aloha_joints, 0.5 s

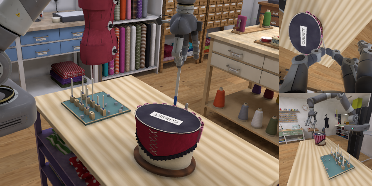R joints 10 35 -12 73 -18 86 -68, 671 -199 1141, 0 -1 -100, 93 36 0, 0, tips 0 -11 175, 30 99 175, 0 8 178, -30 99 175. Torso joints 820. Base. Camera -201 -898 1520, 63 65 -42, 73 -68 4
[0.183, 0.618, -0.207, 1.271, -0.313, 1.494, -1.191, 0.00, 0.000, -0.011, 0.175, 0.030, 0.099, 0.175, 0.000, 0.008, 0.178, -0.030, 0.099, 0.175, 0.820, 0.000, 0.000, 0.000]

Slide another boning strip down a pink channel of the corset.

[0.188, 0.624, -0.203, 1.287, -0.299, 1.470, -1.188, 0.00, 0.000, 0.010, 0.164, 0.030, 0.099, 0.175, 0.000, -0.024, 0.158, -0.030, 0.099, 0.175, 0.820, 0.000, 0.000, 0.001]
